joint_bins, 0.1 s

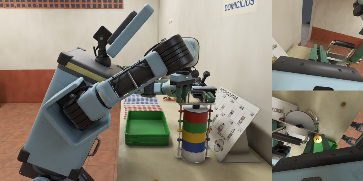R joints 150 13 -105 92 123 -84 130, 458 -14 294, 0 0 -100, -85 -53 0, 25. L joints 95 26 -59 77 137 -51 -66, 596 -16 296, 0 -100 -9, -100 0 0, 7. Torso joints 410. Base. Camera 189 -928 580, 7 97 -25, 100 -7 0

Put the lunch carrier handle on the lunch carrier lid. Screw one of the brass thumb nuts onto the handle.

128 128 128 128 128 128 128 36 128 128 128 128 128 128 128 10 128 128 128 128
